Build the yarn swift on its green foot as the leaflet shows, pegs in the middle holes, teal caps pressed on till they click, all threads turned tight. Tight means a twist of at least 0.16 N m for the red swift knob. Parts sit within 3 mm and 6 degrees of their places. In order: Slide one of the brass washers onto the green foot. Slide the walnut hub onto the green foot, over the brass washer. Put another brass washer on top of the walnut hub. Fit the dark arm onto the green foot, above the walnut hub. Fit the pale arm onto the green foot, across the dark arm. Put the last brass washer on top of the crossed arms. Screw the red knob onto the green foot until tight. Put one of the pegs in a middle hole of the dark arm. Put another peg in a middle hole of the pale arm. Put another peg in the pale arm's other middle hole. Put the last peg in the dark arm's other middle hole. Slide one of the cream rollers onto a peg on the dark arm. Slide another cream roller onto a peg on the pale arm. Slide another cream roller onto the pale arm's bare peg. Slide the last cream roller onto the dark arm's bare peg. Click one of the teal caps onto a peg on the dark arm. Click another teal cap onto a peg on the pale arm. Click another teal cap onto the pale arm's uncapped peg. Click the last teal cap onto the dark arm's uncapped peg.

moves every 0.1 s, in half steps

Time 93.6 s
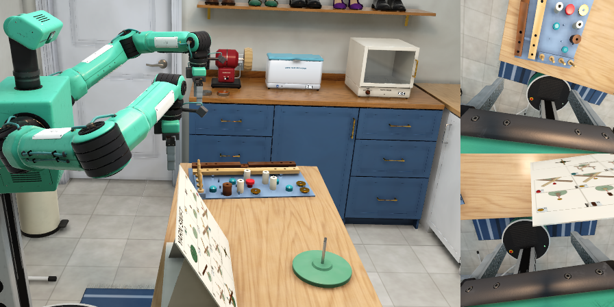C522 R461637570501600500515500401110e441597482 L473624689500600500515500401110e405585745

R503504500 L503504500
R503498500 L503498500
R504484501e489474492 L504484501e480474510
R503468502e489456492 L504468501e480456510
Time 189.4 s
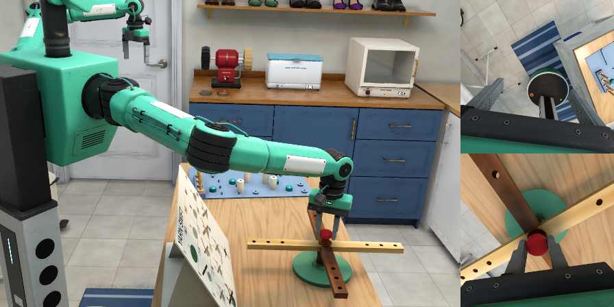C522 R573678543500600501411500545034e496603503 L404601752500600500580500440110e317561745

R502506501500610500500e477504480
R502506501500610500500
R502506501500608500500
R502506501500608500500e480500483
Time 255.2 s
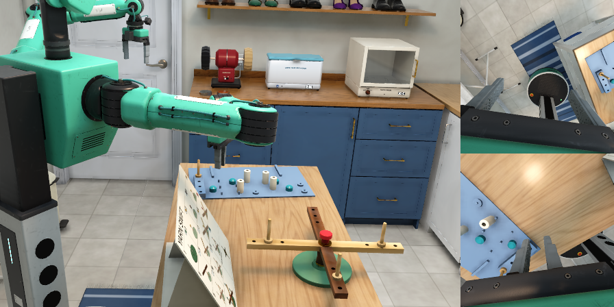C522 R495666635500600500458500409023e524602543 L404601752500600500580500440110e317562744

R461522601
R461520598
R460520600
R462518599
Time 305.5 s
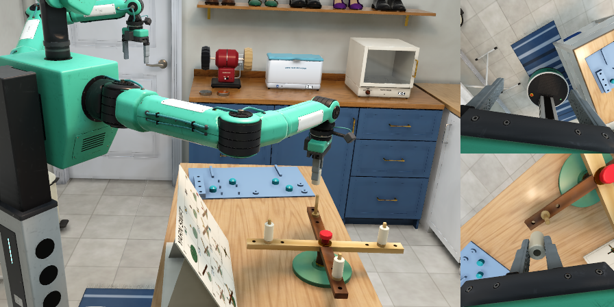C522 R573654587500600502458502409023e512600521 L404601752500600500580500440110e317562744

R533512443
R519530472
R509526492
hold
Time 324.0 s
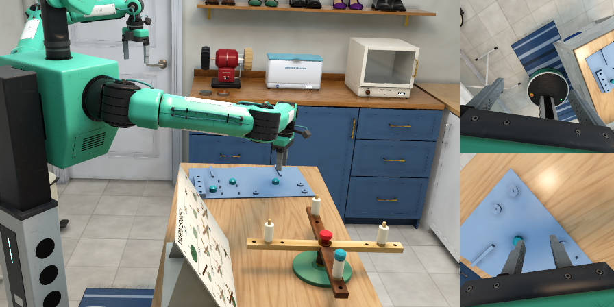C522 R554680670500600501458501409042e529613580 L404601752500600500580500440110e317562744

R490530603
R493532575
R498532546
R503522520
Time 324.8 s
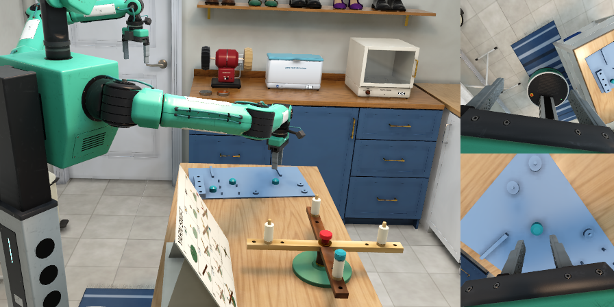C522 R552685684500600501458501409042e527617597 L404601752500600500580500440110e317562744

hold
R503504502
R505504504
hold
R503504502
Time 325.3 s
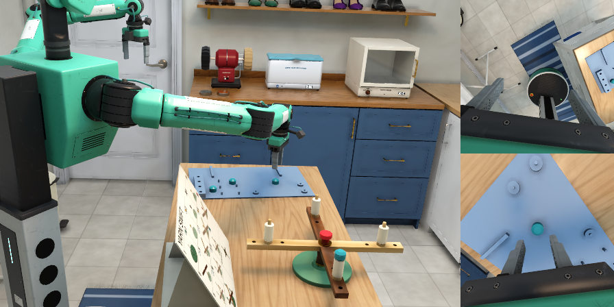C522 R552685685500600501458501409042e527617597 L404601752500600500580500440110e317562744

hold
hold
R504528501
R503552500
R502568501
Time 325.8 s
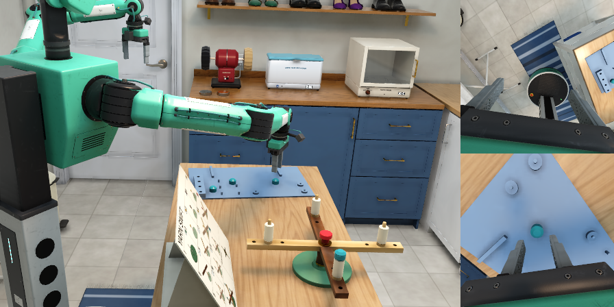C522 R552690684500600501458501409042e526619598 L404601752500600500580500440110e317562744

R503568502
R503560502
R504548501
R503528502
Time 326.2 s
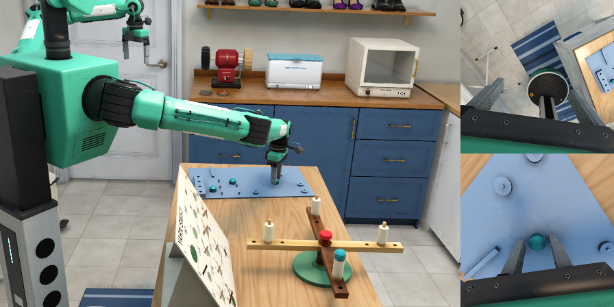C522 R552702685500600501458501409042e524625600 L404601752500600500580500440110e317562744

hold
hold
R503504502500500500460
R503504502500500500460
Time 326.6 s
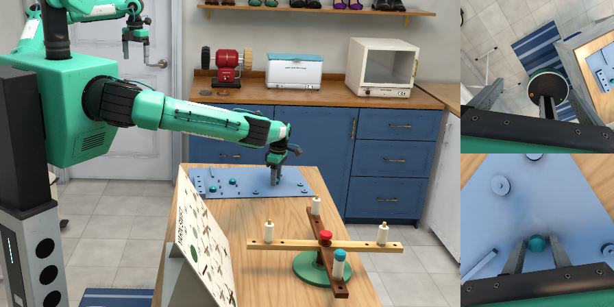C522 R552703685500600501458501409031e524625600 L404601752500600500580500440110e317562744

R503504502500500500469
R504504501
hold
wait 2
R507480498e509470484
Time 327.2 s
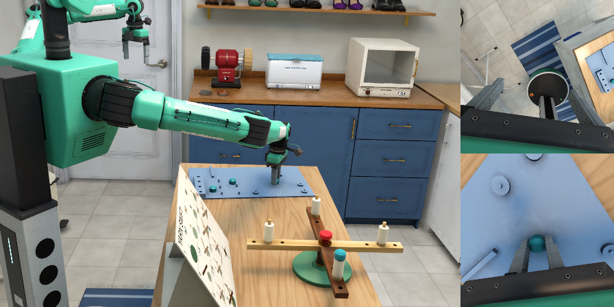C522 R552703684500600501458501409026e524625600 L404601752500600500580500440110e317562744

R511456486
R524452455499504502500
R537464425499508502500
R547470408500510503500
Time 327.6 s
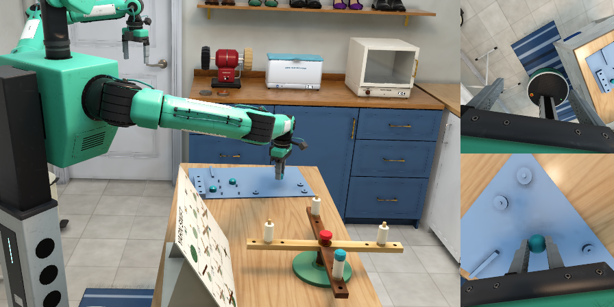C522 R556693675501600501455501410026e527619590 L404601752500600500580500440110e317562744

R548474406502510501500
R547478408500510500500
R546478407499510502500
R546476407499510502500
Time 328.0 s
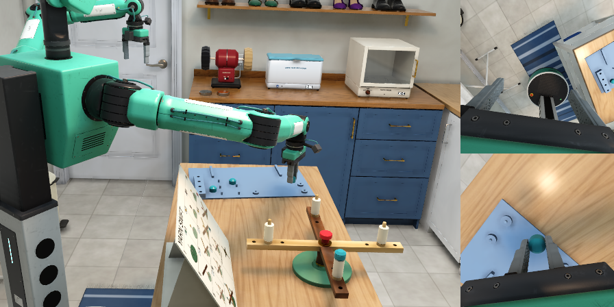C522 R565687655500600501449501414026e529615572 L404601752500600500580500440110e317562744

R547476408499510502500
R550478405499508502500
R548478403500508500500
R547478405500510500500
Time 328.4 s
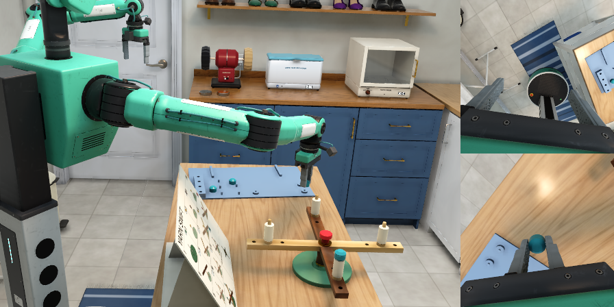C522 R574681634500600501443501418026e527611557 L404601752500600500580500440110e317562744

R546478407500510500500
R548478406499510502500
R550476405499510502500
R548476406499510502500
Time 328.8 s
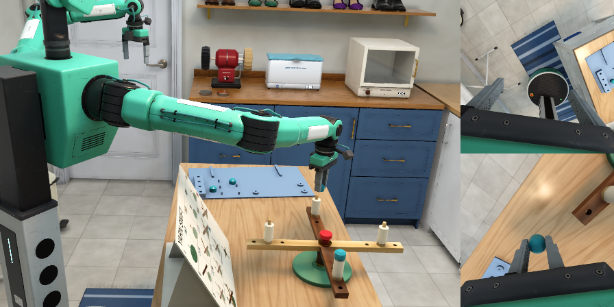C522 R583675614500600501437501422026e524608546 L404601752500600500580500440110e317562744

R547478405500510500500
R548478403498510499500
R548478403498510499500
R547476408500508500500
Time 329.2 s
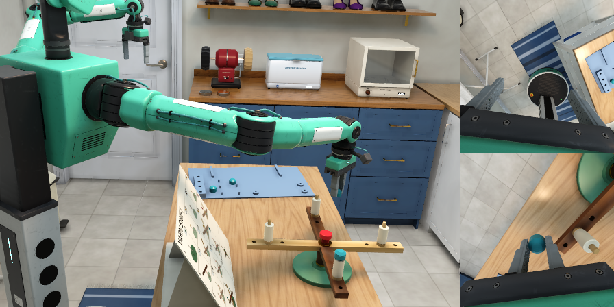C522 R592670593500600501432501427026e521605538 L404601752500600500580500440110e317562744

R548478406499508502500
R550478405499510502500
R548478406500510500500
R548478406500510500500
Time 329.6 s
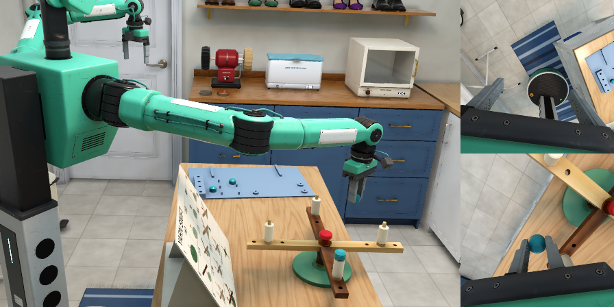C522 R601664572500600502427501432026e520604534 L404601752500600500580500440110e317562744

R550478405498510499500
R551478406498510499500
R552478404497510500500e500484500
R554488408497508500500e513484520
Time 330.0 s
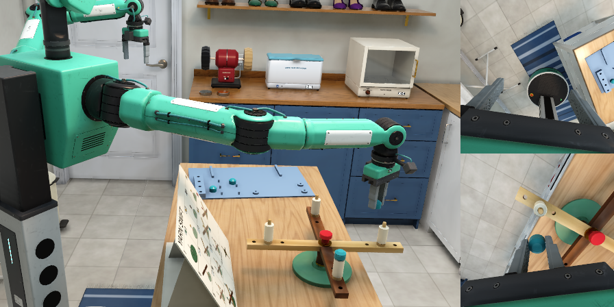C522 R610658551500600502422501437026e522603538 L404601752500600500580500440110e317562744

R553502420498508499500
R541520446
R529532472498502499500
R521526488
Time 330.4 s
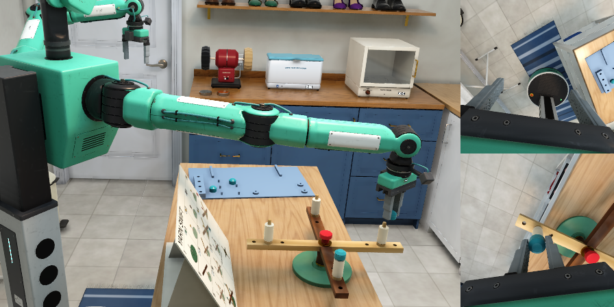C522 R615660540501600501420502440026e526605551 L404601752500600500580500440110e317562744

hold
hold
R518506499
hold
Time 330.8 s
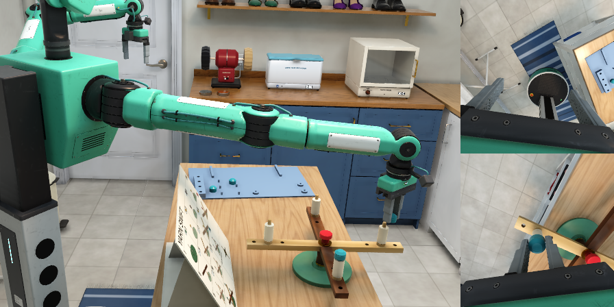C522 R615661539501600501420502440026e526605551 L404601752500600500580500440110e317562744

hold
hold
hold
R520506497500500500500
hold
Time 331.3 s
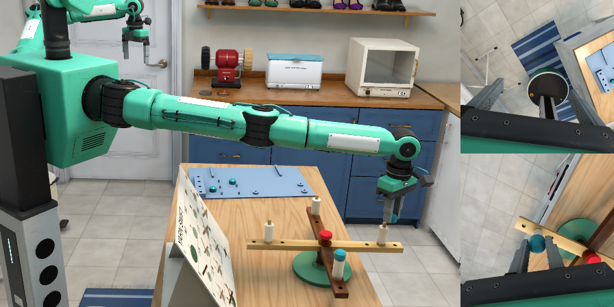C522 R616661539502600501420502440026e526605552 L404601752500600500580500440110e317562744

R520506497
hold
hold
R514506505
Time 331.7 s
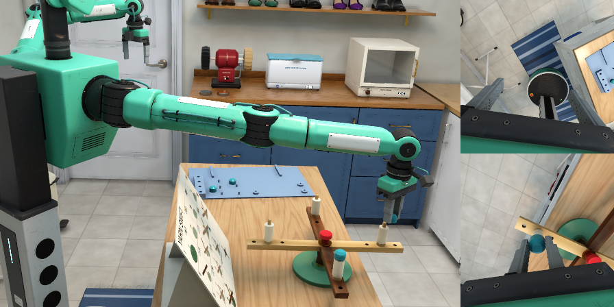C522 R616661539502600501420502440026e526605552 L404601752500600500580500440110e317562744

R508508513500500503500
R501512516
R500514517
R503514510
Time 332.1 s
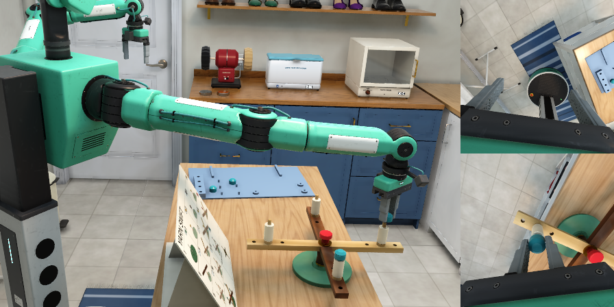C522 R614663543501600501420501440026e524605545 L404601752500600500580500440110e317562744

R506514505
R510516503
R510518503
R512524501
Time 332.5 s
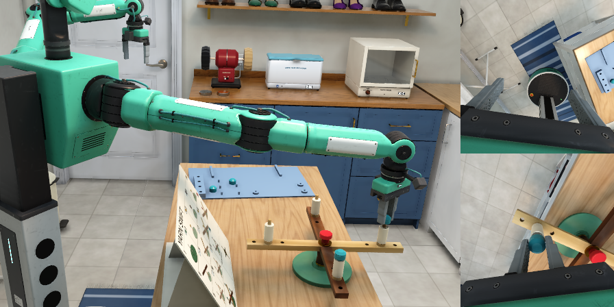C522 R613665543501600501420501440026e524606544 L404601752500600500580500440110e317562744

R511530498
R511534498
R511532498
R512532497
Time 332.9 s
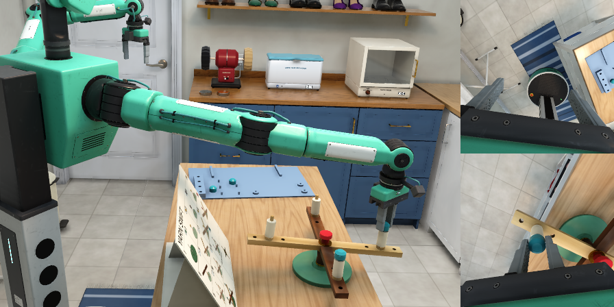C522 R613670543501600501420501440026e524608545 L404601752500600500580500440110e317562744

R512532497
R513530500
hold
hold
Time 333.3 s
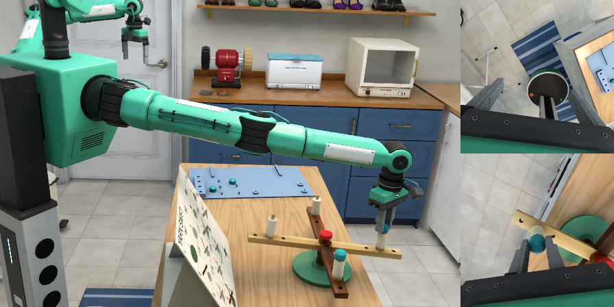C522 R613672543501600501420502440026e524609546 L404601752500600500580500440110e317562744

hold
R514522498
R514514498
R514502498
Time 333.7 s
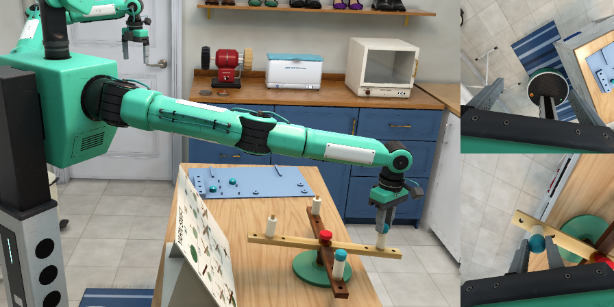C522 R613671543501600501420502440026e524609546 L404601752500600500580500440110e317562744

R514492498
R514486498
R511488498500500500515
hold
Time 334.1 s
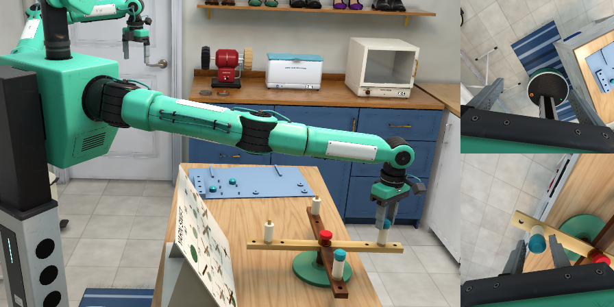C522 R613668543501600501420501440041e524607545 L404601752500600500580500440110e317562744

hold
hold
R513506500
hold
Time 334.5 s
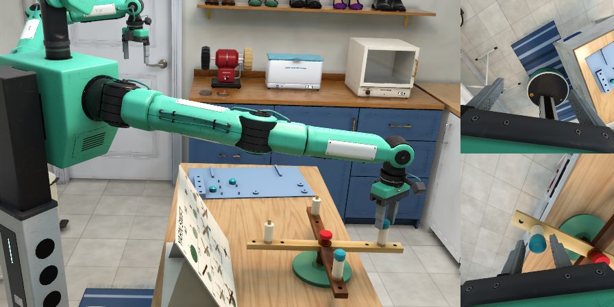C522 R613668543501600501420501440041e524607544 L404601752500600500580500440110e317562744

hold
hold
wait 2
R510506500
hold
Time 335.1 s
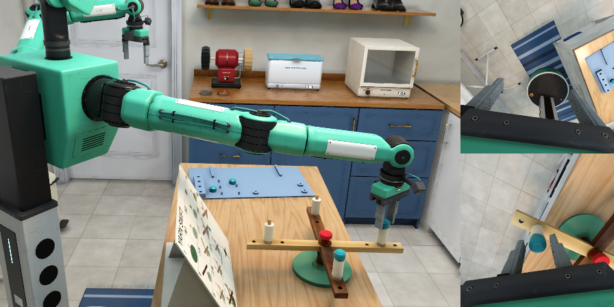C522 R613668543501600501420501440041e524607544 L404601752500600500580500440110e317562744

R508506499
hold
hold
R510476503500500503500
